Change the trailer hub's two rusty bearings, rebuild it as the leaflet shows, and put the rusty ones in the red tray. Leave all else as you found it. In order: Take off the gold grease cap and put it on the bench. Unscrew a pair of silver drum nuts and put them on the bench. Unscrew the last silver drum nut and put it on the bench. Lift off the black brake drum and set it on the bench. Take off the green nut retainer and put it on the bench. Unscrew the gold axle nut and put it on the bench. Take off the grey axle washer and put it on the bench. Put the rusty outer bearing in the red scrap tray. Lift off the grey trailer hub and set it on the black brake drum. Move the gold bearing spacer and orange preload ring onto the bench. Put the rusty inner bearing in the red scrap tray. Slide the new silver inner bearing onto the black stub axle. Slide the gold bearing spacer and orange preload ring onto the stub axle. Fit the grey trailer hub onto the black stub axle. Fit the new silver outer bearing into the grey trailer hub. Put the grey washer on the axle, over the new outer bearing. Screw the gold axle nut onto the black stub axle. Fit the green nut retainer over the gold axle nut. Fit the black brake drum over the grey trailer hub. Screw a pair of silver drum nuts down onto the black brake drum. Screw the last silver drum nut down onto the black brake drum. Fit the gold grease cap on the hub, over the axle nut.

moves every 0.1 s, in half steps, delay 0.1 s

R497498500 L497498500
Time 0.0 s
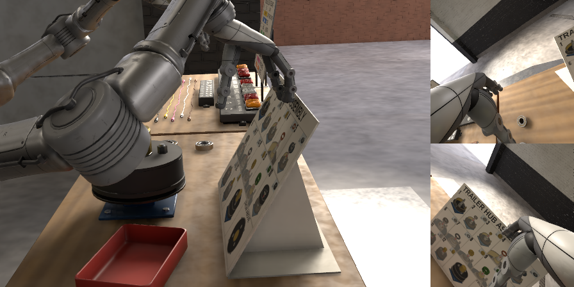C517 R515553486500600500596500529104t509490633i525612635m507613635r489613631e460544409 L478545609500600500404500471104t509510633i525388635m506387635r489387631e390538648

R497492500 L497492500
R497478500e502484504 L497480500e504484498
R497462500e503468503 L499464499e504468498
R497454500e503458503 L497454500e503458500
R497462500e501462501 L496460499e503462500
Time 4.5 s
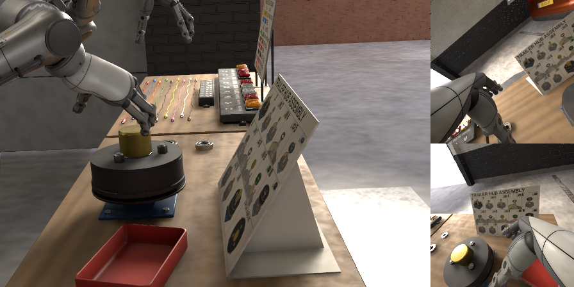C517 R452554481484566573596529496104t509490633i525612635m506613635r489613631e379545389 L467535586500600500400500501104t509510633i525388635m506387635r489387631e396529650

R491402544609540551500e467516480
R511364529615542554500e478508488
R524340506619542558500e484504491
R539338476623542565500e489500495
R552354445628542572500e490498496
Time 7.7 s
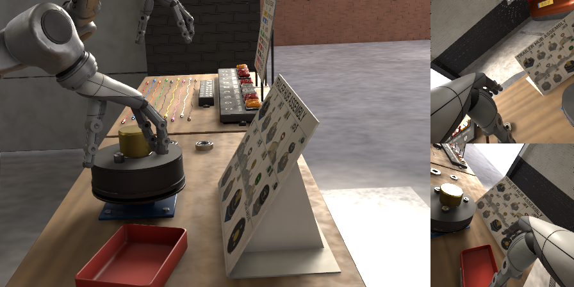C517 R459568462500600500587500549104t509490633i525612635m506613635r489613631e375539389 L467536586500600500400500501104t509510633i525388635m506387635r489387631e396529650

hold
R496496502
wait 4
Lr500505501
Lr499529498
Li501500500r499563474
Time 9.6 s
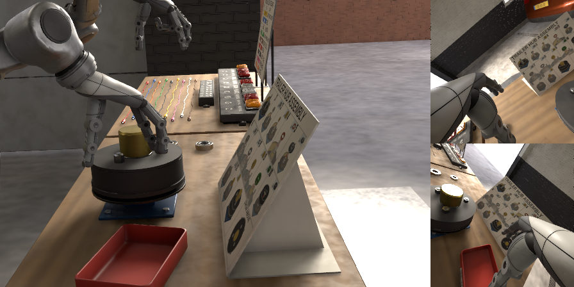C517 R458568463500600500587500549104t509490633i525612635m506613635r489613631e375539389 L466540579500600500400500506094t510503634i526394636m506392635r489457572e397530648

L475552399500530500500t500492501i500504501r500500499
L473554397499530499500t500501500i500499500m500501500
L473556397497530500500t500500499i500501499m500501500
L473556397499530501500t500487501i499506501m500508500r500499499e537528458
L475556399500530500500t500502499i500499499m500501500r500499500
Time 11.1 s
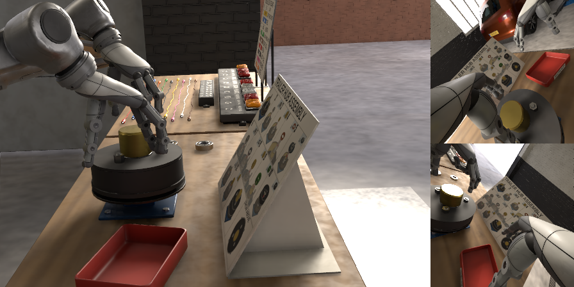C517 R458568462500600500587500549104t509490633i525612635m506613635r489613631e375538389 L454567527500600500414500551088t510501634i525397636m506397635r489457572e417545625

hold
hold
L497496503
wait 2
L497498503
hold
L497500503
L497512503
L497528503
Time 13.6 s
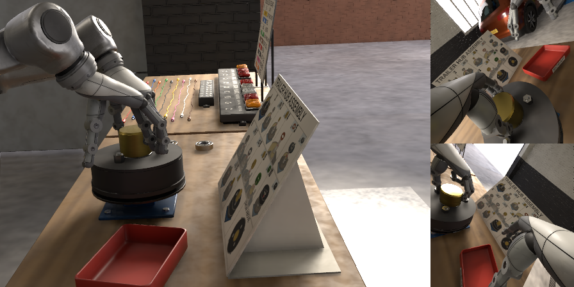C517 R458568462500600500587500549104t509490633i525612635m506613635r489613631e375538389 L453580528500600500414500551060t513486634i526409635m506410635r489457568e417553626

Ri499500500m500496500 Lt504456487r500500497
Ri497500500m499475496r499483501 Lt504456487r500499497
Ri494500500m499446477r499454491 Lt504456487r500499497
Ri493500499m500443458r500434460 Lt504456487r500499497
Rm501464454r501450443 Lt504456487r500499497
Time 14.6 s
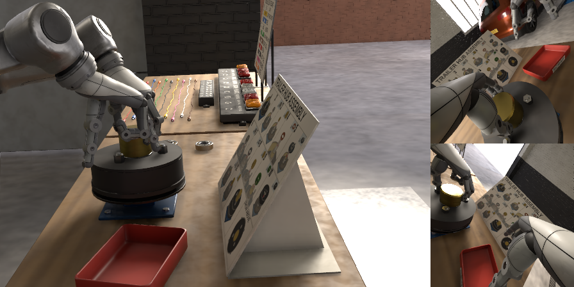C517 R458568462500600500587500549073t509490633i517612634m506547582r489543572e375538389 L453580528500600500414500551060t513486634i526409635m506410635r489454560e417553626

Lt504456487
Rt501505501i500492502 L496496502t504456487
Rt501508501i499488502 L496488502t504456487
Rt502510500i500486501 L496476502t504456487
Rt502510500i500488500 L496458502t504456487
Rt502510500i500490500 L496442502t504455487
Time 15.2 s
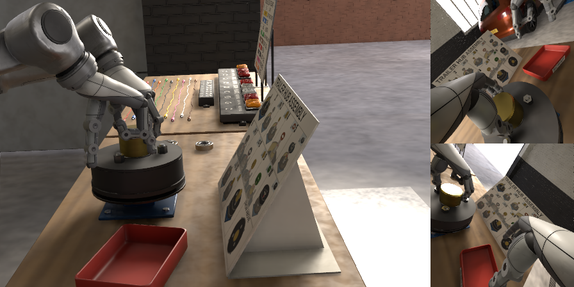C517 R459568462500600500587500549059t510498634i516601636m506547580r489543572e375538389 L453579528500600500414500551060t512486634i526410635m507411636r489453560e417552626

Rt502510500i500490500 L499434501t504454487m499525493
Rt502511500i500490500 L500430503t504454487
Rt502511500i500489500 L503436506t504454487
Rt502511500i500489500 L513452518t504454487
Rt502509500i500493500 L535470544t504454487i498525496
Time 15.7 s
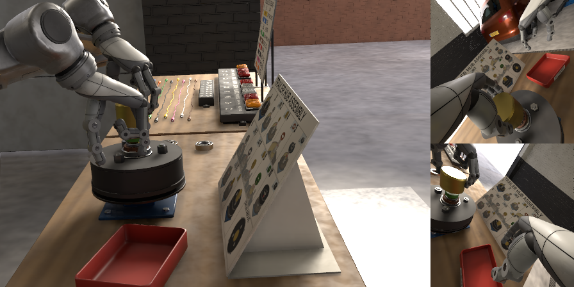C517 R458568462500600500587500549035t513514634i517584636m506547580r489543572e375538389 L453563528500600500414500551060t512487634i526410636m506411636r489453560e416543624

R497498503500498500500t501508500i499495500 L558490572t504454487e481504540
Rt501507500i499496500 L574508590t504454487e477516550
R500498511500500500500t500505499i501489498r500500499 L580520596t504454487e480524544
R504500531t500498500i500498500 L580526596t504454487e481528540
R506504558t500500501 L580532596t504454487
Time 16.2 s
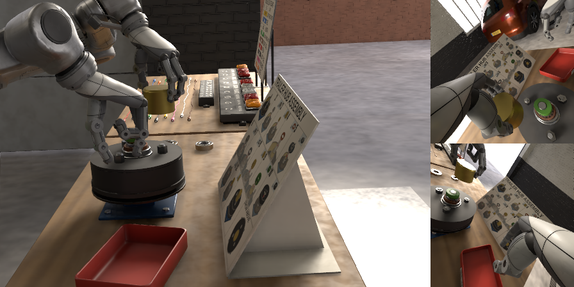C517 R458568463500600500587500550018t515526634i516574635m506546580r489543571e376539389 L469561545499600500414500551060t512487634i526410636m506411636r489453560e412544634

R509506586500496500500t500507499i500495499 L580540596t504454487
R513508606500494500500t502525493i503477492m500500497r500501498 L579546591t504454487
R514510616500492500500t500501500i500501500m500501501r500500501 L577552590t504454487
R514510618501492499500i499509502r500500501e578506572 L574556587t504454487
R513508617501492499500 L572562584t504454487
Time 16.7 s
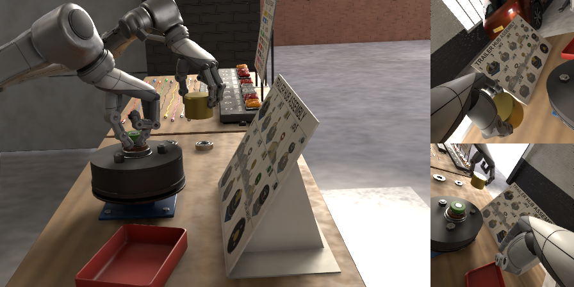C517 R462570484499600500585501553000t517540631i518559631m507547578r489544570e391541400 L490572569499600500414499551060t512487634i526410636m506411636r489453560e409551640

R511508616501492499500 L567570580t504454487
R513510614501492499500 L563582573t504454487
R514510607500492497500 L554588562t504454487
R512508594501494499500 L541592547t504454487
R508506576501496499500 L525584529t503454487e503536491
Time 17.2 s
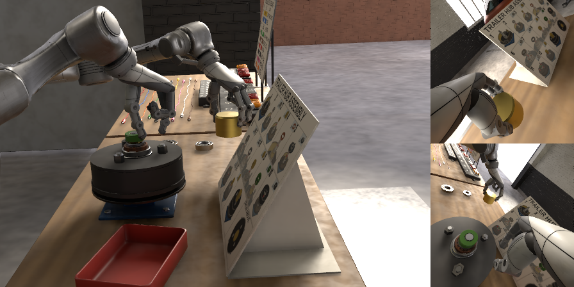C517 R466573514499600500581501559017t515527634i517573635m507548581r489544571e408542420 L507592588499600499414500551060t512487634i526410636m506411636r489453560e409560640

R504502556 L512568514t503454487e501532493
R502500535 L503550503t503454487
R499498516 L497538497t503454487
L496526496t501471495i498515499m500515497
L497510497t500495500i500503500m500503500
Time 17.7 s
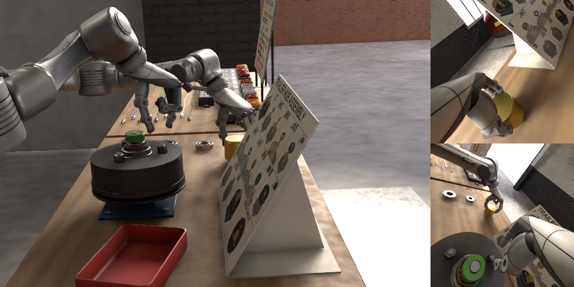C517 R468574528500600500580500560017t515527634i517573635m507548581r489544571e414543431 L511609593500600500414500551060t512487634i526410636m506411636r489453560e409568640

L497502497500498500500t500501500i500499500m500499500
R499498499 L499498499
Lt500499500i500499500m500499500
Lt500499500i500499500m500499500
Lt500503500i500496500m500496500
Lt499507499i500493500m500493500r500502504
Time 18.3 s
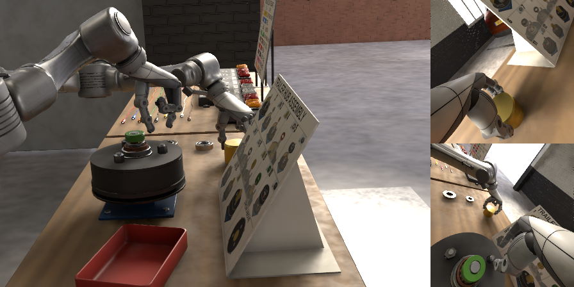C517 R468574528500600500580500560017t515527634i517573635m507548581r489544571e414543431 L511611593500600500414500550065t512490634i526408636m506409636r489453560e409569640

Lt499509499i499490500m500491500r500501505
R498498496 L496496496t499509500i499489500m500490500r500501506
L497496494t499506500i499491500m500491500r500501506
Li500496499m500495499r500501505
Li500501500m500499500r500502504
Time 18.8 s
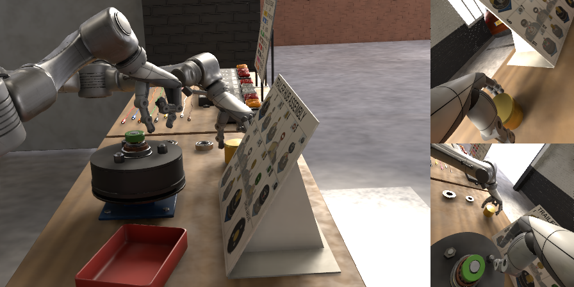C517 R468574527500600500580500560017t515527634i517573635m507548581r489544571e414543431 L511610593500600500414500550089t510501634i526394636m506396636r489455567e409569640

Lm500502500
R496500499 Li500502500
R496516499 L496480499i500502500r500500501
R497538497 L496458499
R499550499 L497438500
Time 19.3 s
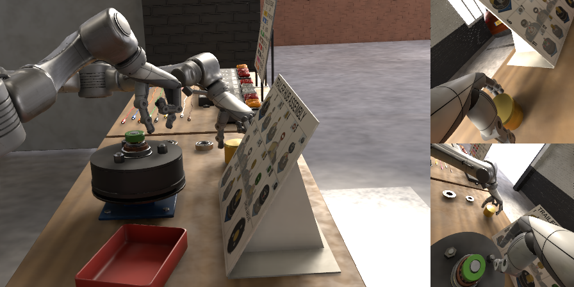C517 R468575527500600500580500560017t515527634i517573635m507548581r489544571e414544431 L511609592500600500414500550089t510501634i525396635m506396636r489457571e409569640

R499548499 L499430499
R499530499 L497436497
L497450497
R499500499 L496472499
hold
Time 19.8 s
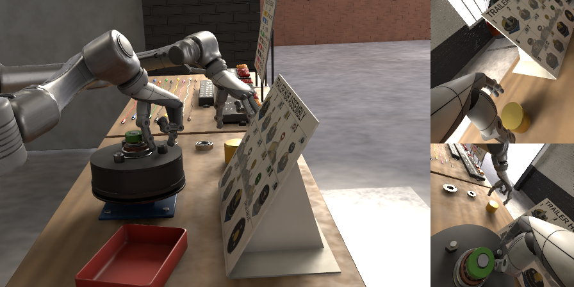C517 R468585527500600500580500560017t515527634i517573635m507548581r489544571e414550430 L511595592500600500414500550089t510501634i525396635m506396636r489457571e410562639

L499496499
hold
hold
L496498499
hold
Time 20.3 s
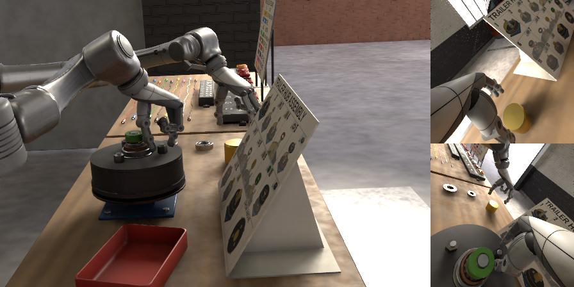C517 R468585527500600500580500560017t515527634i517573635m507548581r489544571e414550430 L511594592500600500414500550089t510501634i525396635m506396636r489457571e410561639

R497500497
R497504497
R499508499e500500500
R497510500e500500500
R497508500e501508501
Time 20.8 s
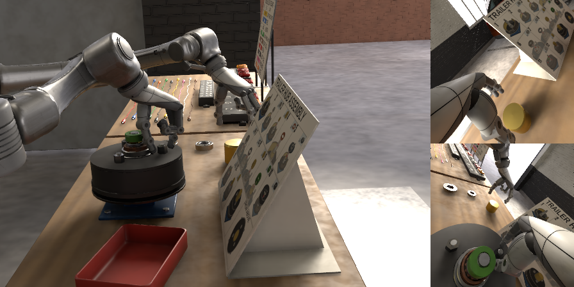C517 R468586527500600500580500560017t515527634i517573635m507548581r489544571e414550430 L511594592500600500414500550089t510501634i525396635m506396636r489457571e410561639

R497508500e501508501
R499508499e501510501
R499498499
R499498499
hold
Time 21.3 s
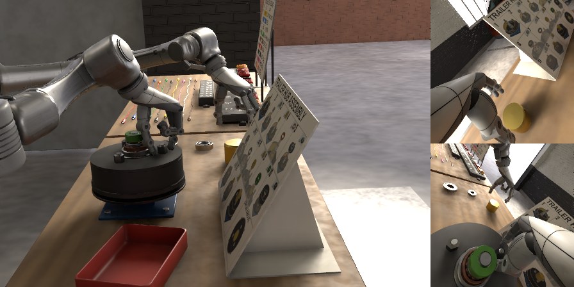C517 R468587527500600500580500560017t515527634i516574635m507548581r489544571e414550430 L511594593500600500414500550089t510501634i525396635m506396636r489457571e410561639

hold
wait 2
Ri499501500
Lt500501500i499499500m500507499
Lt499503500i496496500m499530490
Lt499506500i493493499m499546472
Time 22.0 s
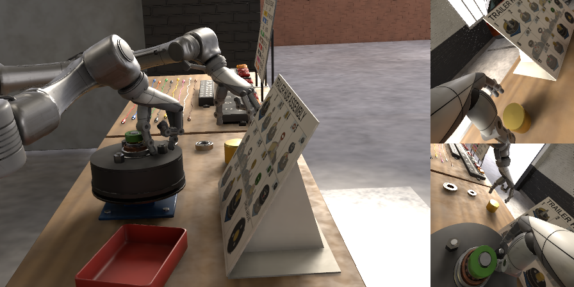C517 R468587527500600500580500560017t515527634i516574635m507548581r489544571e414550430 L511594593500600500414500550088t510502634i525396635m506398635r489457571e410561639

Ri500501500 Lt499507500i493493499m500544455
Lt499505499i495496499m501527456
hold
hold
Lt500501500m500501497
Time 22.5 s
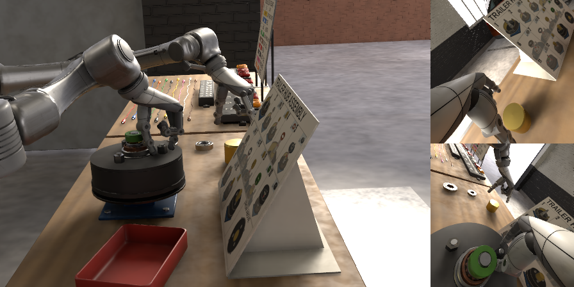C517 R468587527500600500580500560017t515527634i516574635m507548581r489544571e414550430 L511594593500600500414500550073t509509633i517388634m506452586r489457571e410561639

Lm500500499
hold
hold
R497496497 L478490482t501494501i500508501
R497494497 L455484463t501491501i499511501
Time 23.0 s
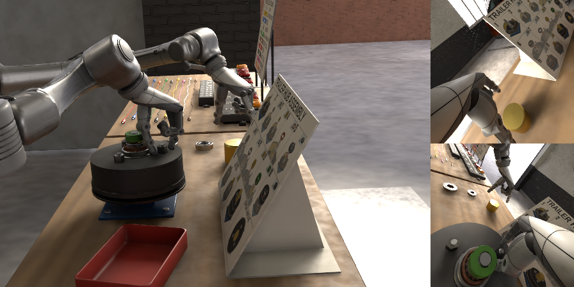C517 R468587527500600500580500560018t515527634i516574635m507548581r489544571e414550430 L511594593500600500414500550073t509510633i517388634m506453580r489457571e410561639

L429476444t502489501i500513501
R497494500 L413470432t502490500i500511500
Ri500499500 L405468423t502490500i500511500
R499498499 L402468420t502491500i500511500
L402468420500502503500t502490500i500510500
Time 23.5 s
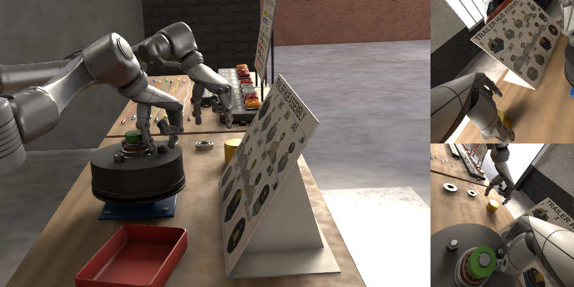C517 R468586527500600500580500560018t515527634i516574635m507548581r489544571e414550430 L494588579501600500413501550049t511495634i516406635m506453580r489457571e405561646

L403468419t502490500i500511500e503482500
L403468419t502491500i500511500
L400468419499502501500t502491500i500507500
L400466419t501492500i500505500
L403468422t501492500i499504500
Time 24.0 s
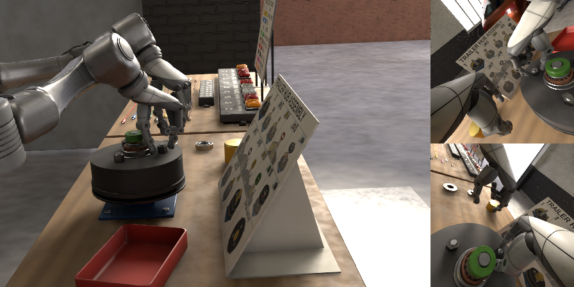C517 R468586527500600500580500560017t515527634i516574635m507548581r489544571e414550430 L469581559501600500414501551027t513481634i517422636m506453580r489457571e405557646

L412470427t500499499i500507499
L425474437t501485496i502520495m500500497r500500497
L442480451t500499500i500501500m500499500r499500500
L460486467t500494499i500504499m500500499r500500499
L477492484t499505502i499489502m500500502r500500502
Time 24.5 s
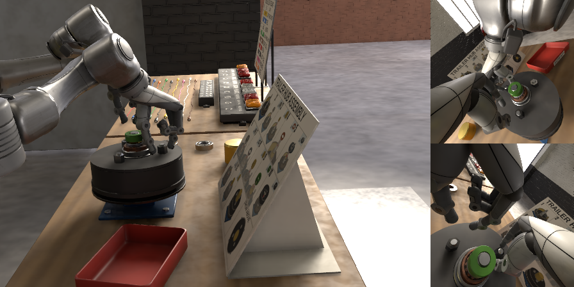C517 R468586527500600500580500560017t515527634i516574635m507548581r489544571e414550430 L449574542501600500414501551007t516468632i518437633m507453579r489457570e410552639

hold
Lr500500501
L499498499
hold
hold
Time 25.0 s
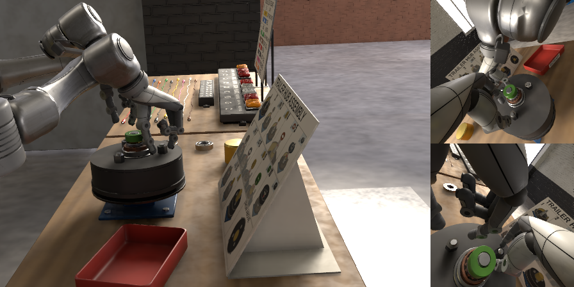C517 R468586527500600500580500560017t515527634i516574635m507548581r489544571e414550430 L446573540500600500414500551017t515473634i517426635m507453580r489457572e411551637

R497498500500498500500t500502500i500499500 L497514500
Rt501505500i500495500 L497532500
L497544500
Rt501505500i500495500 L500546500t500498500
Rt500504500i500495500 L499542499t501494500i500503500
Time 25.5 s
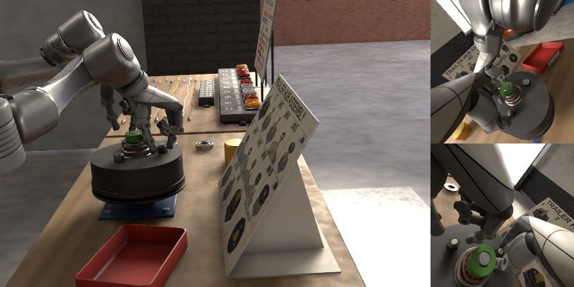C517 R468586527500600500579500561012t515531634i517570635m507547581r489544571e414550430 L446579540500600500414500551017t515473634i517426635m507453581r489457572e411555638

Rt500504500i500495500 L497532500i500507500
Rt500501500i500499500 L497518500t501495500i500509500
Rt500504499i501494498m500500499r500500499 Lt501496500i500504500
Rt501511496i502487495m500500496r500500497 Lt501496500
Rt501517494i503481493 Lt500500499i500501500
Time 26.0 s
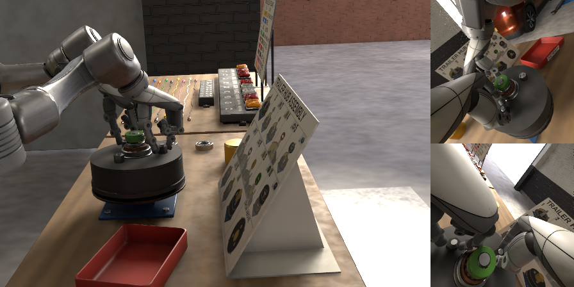C517 R468586527500600500579500561007t516535634i517568636m507548581r489544571e414550430 L446586540500600500414500551007t516466634i517432635m507453580r489457572e410560638

Rt501516495r500500497 Lt500494498i501508498m500500498r500500498
Rt501516495m500500497r500500497 Lt501487496i502515496m500500496r500500497
Rt501516495i503482494m500500497r500500497 Lt502483495i503518494r500500497
Rt501516495m500500497r500500497 Lt501484495m500500497r500500497
Rt501516495m500500497r500501497 Lt501483495i503518494m500500497r500500497
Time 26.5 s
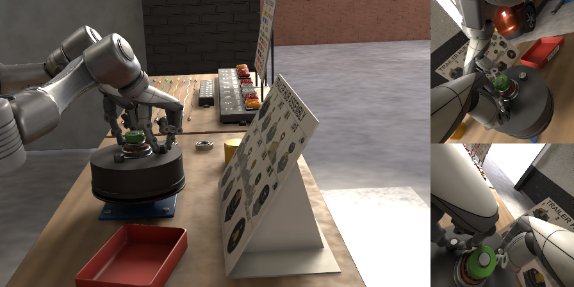C517 R468586527500600500579500561004t516536634i517566635m507548575r489544566e414550430 L446586540500600500414500551004t516464634i517434635m507453577r489456569e410560638

Rt501516495m500500497r500501497 Lt501484495m500500497r500500497
R497498497500492500500t501516495m500500497r500501497 L496498499500494500500t501484495m500500497r500500497
R497498497500452500500t501516495m500500497 L496498499500454500500t501484494m500500497r500499497
R497498497499410501500t501515495m500500497r500501498 L497498497501412501500t501484494i502518493m500500497r500499497e535474440
R497498497500388500500t501515495m500500497 L496498496501388501500t501484495m500500497r500499497e538418423
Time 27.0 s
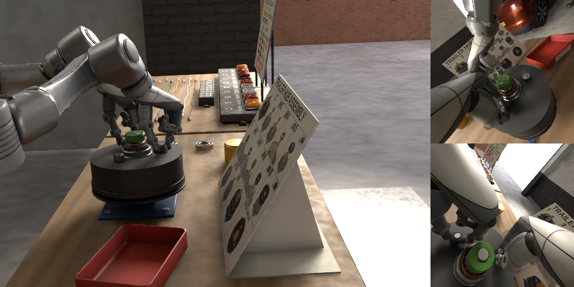C517 R468586527500600500565500576004t516537634i517567635m507548570r489545562e414550429 L446586540500600499406500533004t516463634i518434636m507453572r489456564e412559636

R499498499500382500500t501515495m500501498r500502499 L496498496503382500500t501485495m500500497e530370413
R497498497501380501500t501515495 L496498499503380500500t501485495m500499497r500499498e517350401
R496498499501380501500t501515495 L497498500503380500500t501485495e504348391
R496498499501380501500t500515495 L497498500503380500500t501485495r500498499e488352381
R496498499500388500500t500515495 L496496499503388500500t501485495e479370383
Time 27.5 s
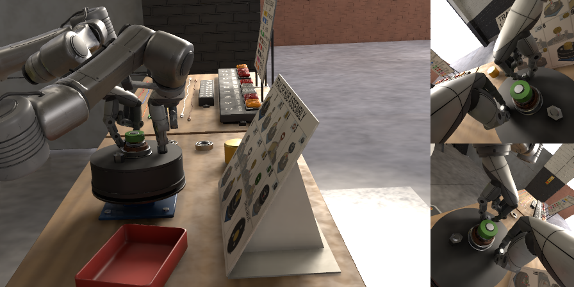C517 R468586527501600500468500595005t516537634i517567635m507549568r489547560e419553441 L446586540500600499423499436004t516463633i517434635m507452568r489454561e417530614

R494498500499428501500t500514495 L494496500503426500500t501485495e481422421
R494498500499470501500t500515495i503481493 L494496500501468499500t501485495
Rt501516495 Lt501485495
Rt501516495 Lt501484495
Rt501516495 Lt501484495
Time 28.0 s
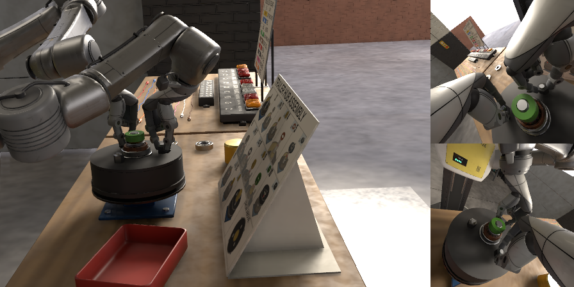C517 R468586527499600501431499572005t516536634i517566635m507549568r489547560e423552458 L447586540501600500457500409005t516464634i517434635m507452568r489453560e414512599

Rt501516495 Lt501484495
R496498499500500500500t501516495 L497498500t501484495
Rt501516494i503483494 Lt501484495
Rt501517494 Lt501484495
Rt501517494 Lt501484495
Rt501514495i503485495 Lt501486496i503515495
Rt500506498i501494498 L496498499t500494498i501506498
R496498496499502499500t500499500i499500500 L496498499500498500500t500501500i500499500e497492492
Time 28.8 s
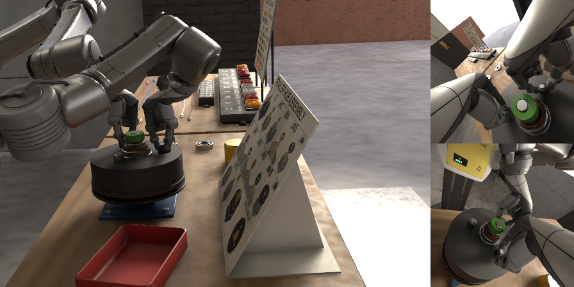C517 R468586527499600501430499572005t516536634i517566635m507549568r489547560e423552458 L447586540500600500457500410005t516464634i517434635m507452568r489453560e414512599

R496498496499500499500i499501500 Le493484487
R497498497499502499500t500499500 L496496499500500500500t500501500e491480489
R497498500499538499500t500499500i500500499 L497496500500536500500t500501500i499500500e480468509
R499498501499582499500t500498500i500501500 L499498501500580500500t500502500i500499500e477476550
R497498497500610500500t499496500i500504500 L497498500500610500500t500504500i500497500
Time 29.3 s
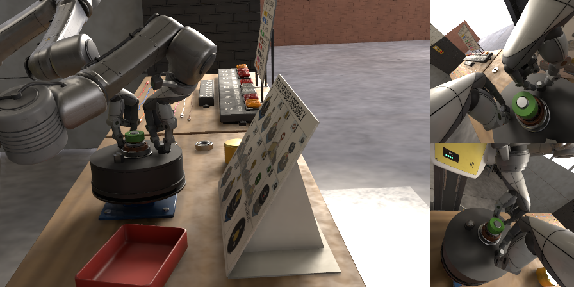C517 R468586527500600499443501582009t516534634i516568635m507549568r489547560e422552455 L447586540500600500444500417008t516466634i516432635m507452568r489453560e411506598

R497498500501618499500i500504500 L496498502500618500500i500497499e489538616
R499500501503620497500 L497498503497618500500i500498499
R497498503503616497500t500500501m500498506r500498505 L499498504497614500500i499500500m500501506r500502505
R494496503504614498500t501504500i500501500m500498512r500496511 L497498503497614500500t501496501i500502501m500501512r500503511e468544613
R494496503504612498500r500497510 L497498503497612500500i500506501r500503510
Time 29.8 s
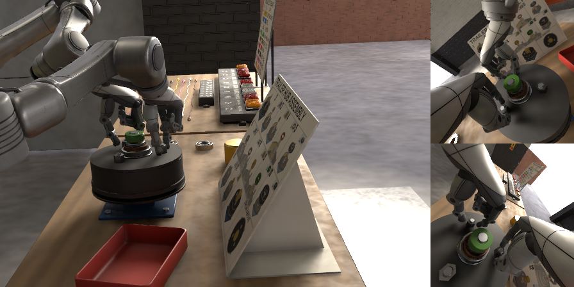C517 R468586527499600498540502591014t515530634i516573635m507548571r489546563e415549431 L446586540499600501400499503013t515469634i516428635m507453571r489454563e406512624

R494496503504586496500t501505500 L500498503496586499500i501505500
R497498503503544497500 L501498501496544499500t500499499i500503499
R497500500501514499500t500500501 L500498500496514499500t500494498i501508497m500500499
Rt500503499i500496499 Lt501487496i502514496m500500496r500500497
R497498500500474500500t501510497i501489498m500500497r500500497 L497498500500474500500t502481494i503518494e507492484
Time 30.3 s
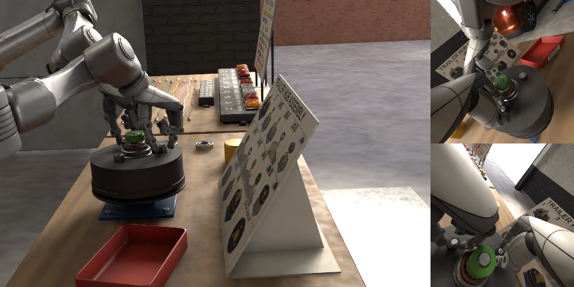C517 R468586527499600500579500561010t516534635i517574635m507547580r489543571e414545429 L446586540500600500414500551007t516466634i516432635m507453579r489457571e400518638

R497498500500430500500t501516494i502483495 L497496500500430500500t502482494i503516495m500500497r500500497
R499496499501398499500t501517494m500500496r500500497 L497496497500398500500t502482494i503517494m500500497r500500497
R501496499501388499500t501517494i502486496m500500497r500500497 L497496497500388500500t501483495m500500497r500500497e538464399
R499496501501386501500t501515495m500500497r500500497 L499496499503386500500t501483494m500500497r500500497
R497494503501382501500t501515495i502486496m500500497r500500497 L499496499503384500500t501483494m500500497r500499497e531464375
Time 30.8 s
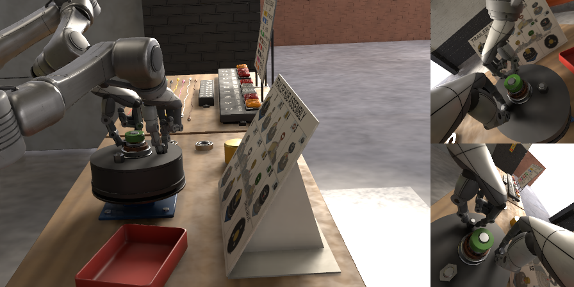C517 R468586527500600499521501598004t516537633i517568634m507547575r489544567e414547430 L446586540499600498401499483005t516464634i517433635m507452574r489457566e405513625

R497496503501380501500t501515495m500500497r500501497 L499496499503382500500t502483494m500500497r500499497
R497496503500380500500t501515495i503485495m500500497r500501497 L497496500503382500500t502483494m500500497r500499497e515474379
R496496504500400500500t500509498i501491498m500500499r500500499 L497496500503402500500t501490497i501509497m500500499r500500499e500466395
R494496503499444501500t500501500i500499500m500500502r500499502 L497496500504444498500t500499500i500501500m500500502r500501502
R494496503499480501500t500499500i500501500 L497496500503480500500t500501500i500499500m500500502
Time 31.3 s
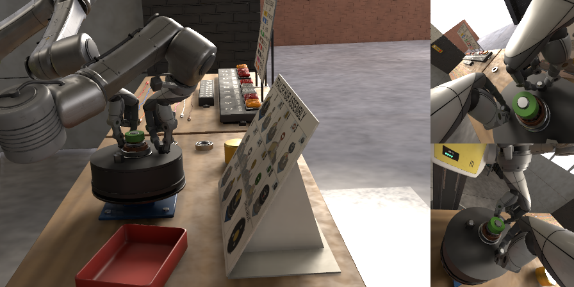C517 R468586527501600501433500574004t516537634i517568635m507547571r489544563e422551454 L446586540500600499455499411006t516465634i517433635m507452570r489456562e410504598

Ri500501500 Li500499500
R496498502499518499500t500500499i500501500 L497498500500518500500
R496498502499564499500t500500499i500502500 L497498500500562500500t500501500i500499500
R497496500500602500500t500500499 L497498500500600500500t499503500i500497500e491510582
R496496499501616501500i500500499 L496498502500616500500
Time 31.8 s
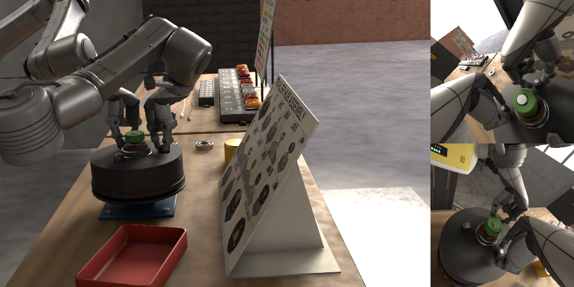C517 R468586527500600499453501588009t516534633i517570635m507547574r489543565e422551452 L447586540500600500436500424009t516467634i518431635m507452572r489456564e409503599

R496496499503618500500i500499500e466480402 L496498502499618499500t499504500m500500502r500500503
R497500500501616499500 L497500503499618499500i499499500m500501506r500500505
R496498502503614497500t500499501i500501501m499500506r500500506 L497500503497616500500t501497500i499502500m499501508r500500506e469542617
R496498502503612497500t500501502i499498501 L497500503497614500500t501495500i499504500
R496498502503600497500t500501501 L499496501497600500500
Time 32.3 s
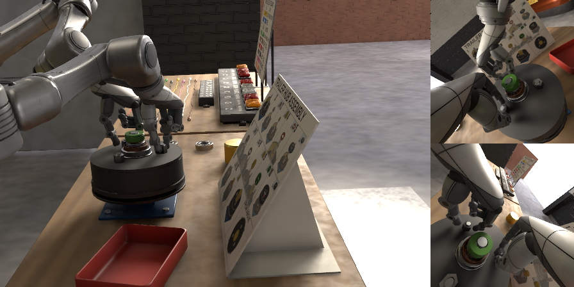C517 R468586527499600498551502586009t516534633i517571635m507547577r489543568e414545430 L446586540499600501401499515011t515469634i517429635m507454579r489457570e404510626

R499498501503562497500t501503500i500495500 L500496503496562499500t501496500i500504500m500499501r500500501
Rt500504498i501495498 L500498500497524500500t500501500i500501500
R500498497501506499500t501511496i502489496m500500498r500500497 L499500499497506500500t500495498i501507498m500499499r500500499
R497498497500490500500t502518494i503484494m500500496 L499498499500490500500t501488496i502513496m500500496r500500497
R496498499500448500500t501518494r500500497 L497498500500448500500t502482494i503517494e517488464
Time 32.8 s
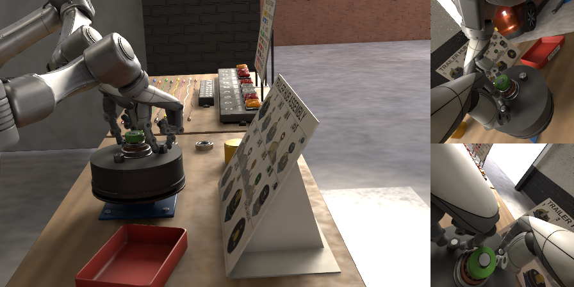C517 R468586527500600500579500562006t516535634i517567635m507547579r489543570e413542429 L446586540500600500414500550007t516465634i517432635m507453580r489457571e399515637

R497498497500410500500t501512497i501490497m500500497r500500497 L496498499500410500500t501484495m500500497r500500497
R499496499500392500500t500509498i500492498m500500497r500500497 L497496497500390500500t501484495m500500497r500500497e536464404
R499496499500388500500t501511497i501489497m500500497r500500497 L497496497501386499500t501484495i502516495m500500497r500500497
R497498500501384501500t501513496i502487496m500500497r500501497 L497496497501384499500t501484495m500500497r500500497e529462376
R499498501501382501500t501515495i502485495m500500497r500501497 L499496499503382500500t501484495m500500497r500499497
